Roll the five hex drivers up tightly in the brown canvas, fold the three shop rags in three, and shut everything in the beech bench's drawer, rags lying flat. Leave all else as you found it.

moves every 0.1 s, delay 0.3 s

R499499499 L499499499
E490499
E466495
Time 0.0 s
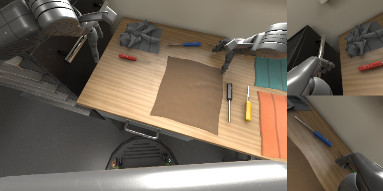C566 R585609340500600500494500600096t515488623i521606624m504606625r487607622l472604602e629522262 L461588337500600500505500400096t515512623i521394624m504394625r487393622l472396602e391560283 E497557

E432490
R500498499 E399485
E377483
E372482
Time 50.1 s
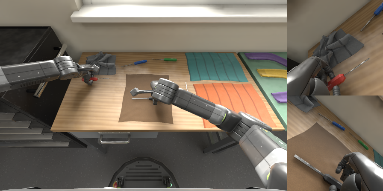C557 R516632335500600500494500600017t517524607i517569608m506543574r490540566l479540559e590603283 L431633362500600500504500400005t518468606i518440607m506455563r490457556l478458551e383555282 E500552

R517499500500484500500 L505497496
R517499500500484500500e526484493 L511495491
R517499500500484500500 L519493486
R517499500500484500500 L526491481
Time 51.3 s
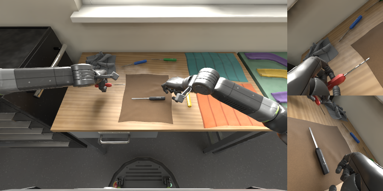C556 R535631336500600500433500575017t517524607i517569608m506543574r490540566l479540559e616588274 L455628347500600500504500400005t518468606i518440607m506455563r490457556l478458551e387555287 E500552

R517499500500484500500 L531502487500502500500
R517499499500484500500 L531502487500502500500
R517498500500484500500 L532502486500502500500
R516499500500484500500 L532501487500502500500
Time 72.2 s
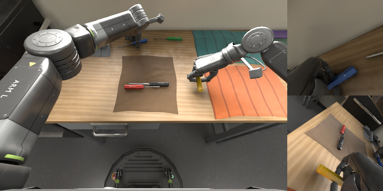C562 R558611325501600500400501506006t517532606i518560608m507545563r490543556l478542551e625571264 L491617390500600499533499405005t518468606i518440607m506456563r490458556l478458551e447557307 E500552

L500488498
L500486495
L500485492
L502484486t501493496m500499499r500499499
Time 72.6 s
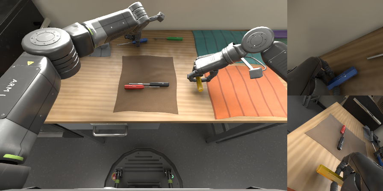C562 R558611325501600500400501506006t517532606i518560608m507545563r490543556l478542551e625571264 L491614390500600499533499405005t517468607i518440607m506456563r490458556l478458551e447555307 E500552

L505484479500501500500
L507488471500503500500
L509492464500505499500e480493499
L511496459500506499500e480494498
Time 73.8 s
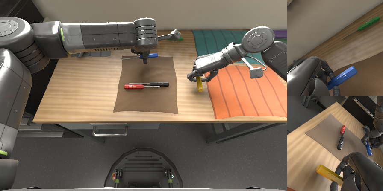C562 R558610325501600500400501506006t517532606i518560608m507545563r490543556l478542551e625571264 L503607349500600501515501401005t518468606i518440607m506455562r490457556l478458551e429550306 E500552

L513501454499506500500e508502502
L512500458500506500500e509502502
L510499463500506500500e510502501
L508500471499505500500e509502501
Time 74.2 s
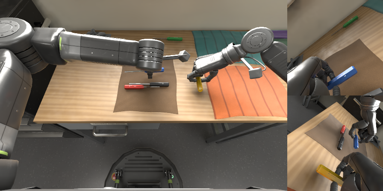C562 R558611325501600500400501506006t517532606i518560608m507545563r490543556l478542551e625571264 L508608333500600500507500400005t518468606i518440607m506455562r490457556l478458551e430550306 E500552

L505500480499503500500
L502500489
hold
hold
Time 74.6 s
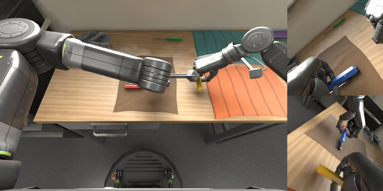C562 R558611325501600500400501506006t517532606i518560608m507545563r490543556l478542551e625571264 L512608318500600500499500400005t518468606i518440607m506455562r490457556l478458551e434550307 E500552

L499499499
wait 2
Rt501506497 L499500499
L499501499
L499503499
L499505499500501500500
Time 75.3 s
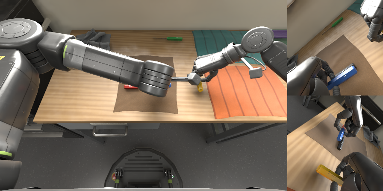C562 R558611325501600500400501506006t517532606i518560608m507545563r490543556l478542551e625571264 L513608317500600500499500400005t518468606i518440607m506455562r490457556l478458551e434551307 E500552

L499506499
L499506499
L500505499
L500503499
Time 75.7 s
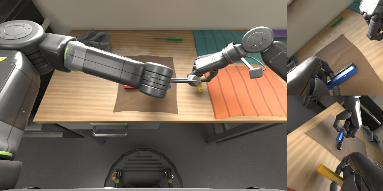C562 R558611325501600500400501506006t518532607i518560608m507545563r490543556l478542551e625571264 L512610317500600500498500400005t518468606i518440607m506455562r490457556l478458551e434552306 E500552

L499502499
hold
hold
hold
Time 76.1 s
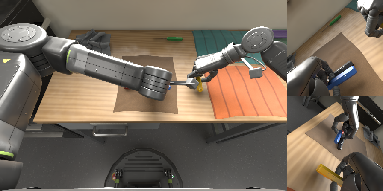C562 R558611325501600500400501506006t518532607i518560608m507545563r490543556l478542551e625571264 L513612317500600500498500400005t518468606i518440607m506455562r490457556l478458551e435553306 E500552

Lt500497498i501503499
Lt500500499i500501500
Lt500501500i500499500
Lt500502500i500499499
Lt500503500i500498499
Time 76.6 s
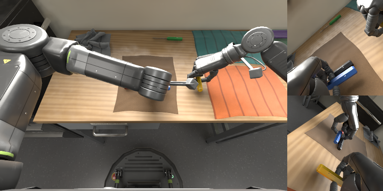C562 R558611325501600500400501506006t518532607i518560608m507545563r490543556l478542551e625571264 L513613317500600500498500400006t518468606i518439608m506455562r490457556l478458551e434554306 E500552

Lt500503500i500497500
Li499496500m500501503r500501502l500501501
Lm500501506r500503503l500500503
Lr500502506l500501503
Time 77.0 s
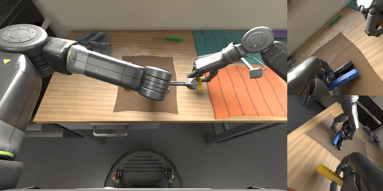C562 R558611325501600500400501506006t518532607i518560608m507545563r490543556l478542551e625571264 L513613317500600500498500400010t518471606i518437607m506455562r490457556l478458551e434554306 E500552

Lm500500506r500501504l501502506
Lm500500505
Lm500501505r500500502l500500503
Lr500500502l500500502
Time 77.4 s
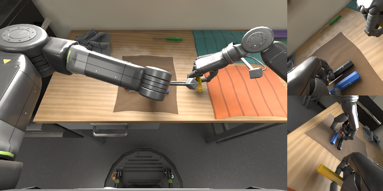C562 R558611325501600500400501506006t518532607i518560608m507545563r490543556l478542551e625571264 L513613317500600500498500400012t518472607i517434607m506456568r490460560l478459554e434554306 E500552

Lt499503500i499497501r500500502
L499497500r500500502
L499493500i500498500r500500502
L498490499r500500502
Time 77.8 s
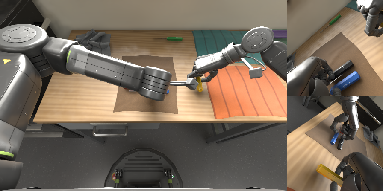C562 R558611325501600500400501506006t518532607i518560608m507545563r490543556l478542551e625571264 L513613317500600500498500400012t518472607i517434607m506457574r490460563l478460558e434554306 E500552

L494487499
L488484501
R498498499 L478482503e479486496
R497497498500502500500 L469482503e469485493
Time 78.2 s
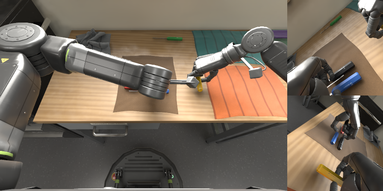C562 R558611325501600500400501506006t518532607i518560608m507545563r490543556l478542551e625571264 L512610317500600500498500400016t517475607i517431608m506457574r490460566l478460559e433552306 E500552

R494495497500505500500 L461483503e460487489
R491492496500508500500 L457486502
R487490496500511500500 L454489502
R484489495500514501500 L452493501
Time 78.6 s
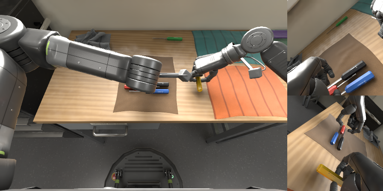C562 R557610325501600500400501508006t518532607i518560608m507545563r490543556l478542551e625571264 L502603318500600500498500400016t517475607i517431608m506457574r490460566l478460559e420547303 E500552

R482490494500515501500 L452495500e452496472
R480492494500516500500 L452495499e454495468
R478495494500516500500 L452496499e456497464
R476498495500516500500 L452496499e456500460
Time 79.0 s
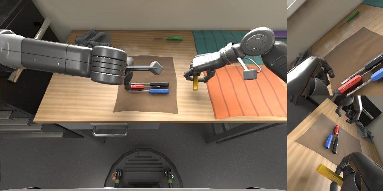C562 R552607323500600500403500525006t518532607i518560608m507545563r490543556l478542551e626570263 L483599319500600500498500400016t517475607i517431608m506457574r490460566l478460559e400545294 E500552

R475499495500516500500 L452496499e460500457
R474500495500516500500 L452495499
R475500495500516500500 L452495500
R475500495500516500500 L452495500
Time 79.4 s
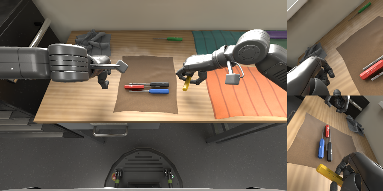C562 R543605322500600500412500547006t518532607i518560608m507545563r490543556l478542551e625571266 L463598319500600500498500400016t517475607i517431608m506457574r490460566l478460559e382544277 E500552

R475500495501517500500 L455496499
R475500495501517500500 L461496499
R475500495500516500500 L470497500
R476500495500516500500 L481497500
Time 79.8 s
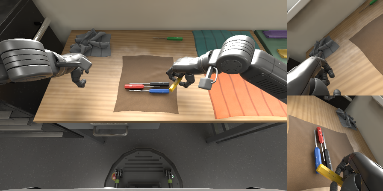C562 R532606320500600500425500566006t518532607i518560608m507545563r490543556l478542551e619575272 L443596319500600500498500400016t517475607i517431608m506457574r490460566l478460559e370545257 E500552

R476500495500516500500 L490498499
R476500495500516500500
R476500495500516500500 L500499499
R476500494500516500500
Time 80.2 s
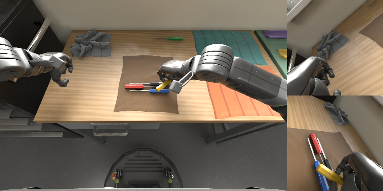C562 R522606318500600500443500582006t518532607i518560608m507545563r490543556l478542551e608581281 L432595319500600500498500400016t517475607i517431608m506457574r490460566l478460559e367546247 E500552

R476500494500516500500e463506519
R476500495500516500500
R476500495501516500500
R476500495500516500500e459503515
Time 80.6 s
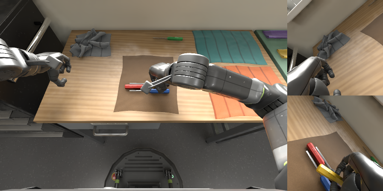C562 R511607316500600500464500593006t518532607i518560608m507545563r490543556l478542551e593585289 L431595319500600500498500400016t517475607i517431608m506457574r490460566l478460559e367546247 E500552

R478499495500515500500e464494515
R481499496500513499500e469489514
R486499496500510499500e476488511
R491500497500507500500e484491508
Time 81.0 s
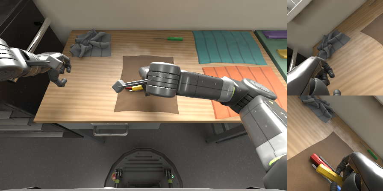C562 R502607315499600500484500599006t518532607i518560608m507545563r490543556l478542551e581587294 L431596319500600500498500400016t517475607i517431608m506457574r490460566l478460559e367546247 E500552

R495499498e492494505
R498499499500501500500e496497502
hold
hold
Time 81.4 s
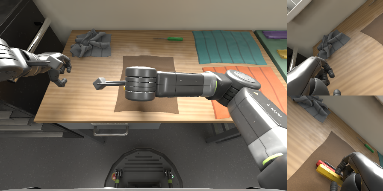C562 R495607313500600500501500600006t518532607i518560608m507545563r490543556l478542551e570582299 L431596319500600500498500400016t517475607i517431608m506457574r490460566l478460559e367546247 E500552

hold
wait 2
R503499499 L502499500
hold
hold
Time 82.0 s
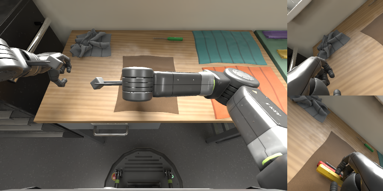C562 R495607313500600500501500600006t518532607i518560608m507545563r490543556l478542551e570582299 L431596319500600500498500400016t517475607i517431608m506457574r490460566l478460559e367546247 E500552

hold
R500500500e501496502
R500501501e502493503
R501501503e504491503
R501502505500499500500e505492503
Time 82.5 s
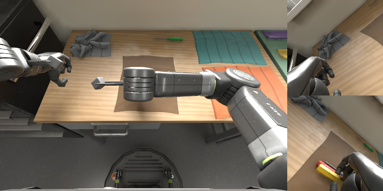C562 R495607313500600500501500600006t518532607i518560608m507545563r490543556l478542551e570582299 L432596320500600500498500400016t517475607i517431608m506457574r490460566l478460559e367546248 E500552

R501504506e505496501
R501506505500498501500e504500500
R501505504e503501499 L501498499
R501505502
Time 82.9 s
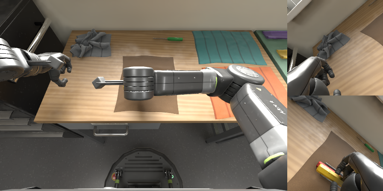C562 R495609315500600500500500600006t518532607i518560608m507545563r490543556l478542551e572578300 L432596320500600500498500400016t517475607i517431608m506457574r490460566l478460559e367546248 E500552

R500504500
R500504499
hold
R501501499
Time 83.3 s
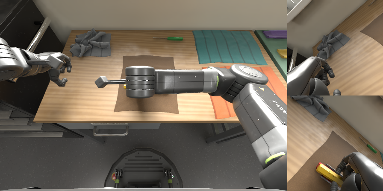C562 R495611317500600500499500600006t518532607i518560608m507545563r490543556l478542551e573579300 L432595320500600500498500400016t517475607i517431608m506457574r490460566l478460559e367546247 E500552

hold
hold
hold
Rt499505496i501493497
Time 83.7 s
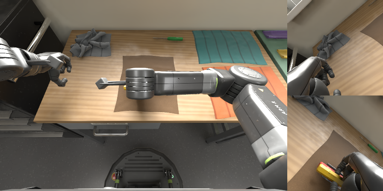C562 R495612317500600500499500600006t518532607i518560608m507545563r490543556l478542551e573579299 L432595320500600500498500400016t517475607i517431608m506457574r490460566l478460559e367546247 E500552

Rt500503499i501497499
Rt500499500i500499500
Ri500501500
Rt500498500i499501500
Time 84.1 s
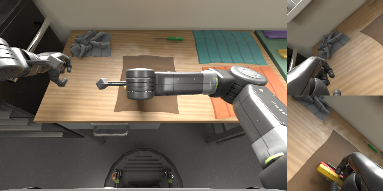C562 R495613317499600500499500600006t517532607i518560608m507545563r490543556l478542551e574579299 L432595320500600500498500400016t517475607i517431608m506457574r490460566l478460559e367546247 E500552

Rt500498499i500502499
Rt500496500i500503499
Rt500498500
Ri500503500m500499505r500500503l501498503
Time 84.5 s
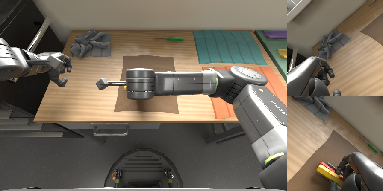C562 R495613317499600500499500600009t517530607i518562608m507545563r490543556l478542551e574579299 L432595320500600500498500400016t517475607i517431608m506457574r490460566l478460559e367546247 E500552

Rm500498507r500499503l500499503
Rm500498508r500498507l501498505
Rm500500506r500499503l500499503
Rr500500502
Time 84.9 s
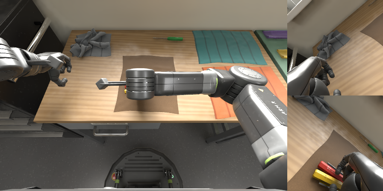C562 R495613317499600500499500600013t517527607i518566607m507544566r490542557l479541553e574579299 L432595320500600500498500400016t517475607i517431608m506457574r490460566l478460559e367546247 E500552

Rt500499500i500501501m500500502r500500502l500500502
R501498500t499498500i499503501
R501496500i499503500r500500502
R501493500r500500502l500500502
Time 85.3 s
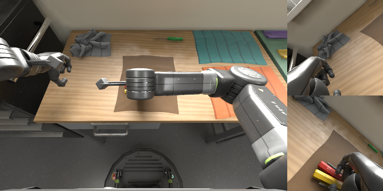C562 R495613317499600500499500600013t517527607i518566607m507544573r490541562l478540556e574579299 L432595320500600500498500400016t517475607i517431608m506457574r490460566l478460559e367546247 E500552

R501489500r500500502
R505487505
R509486511r500499501l501499500
R515485520
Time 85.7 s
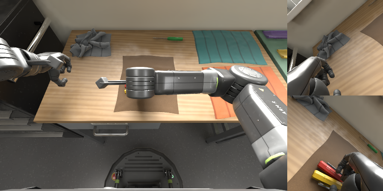C562 R495611317499600500499500600016t517525607i517569608m507543574r490541565l478540559e573578300 L432595320500600500498500400016t517475607i517431608m506457574r490460566l478460559e367546247 E500552

R520486528
R523489534
R524491537e521487498
R524494539e519488497
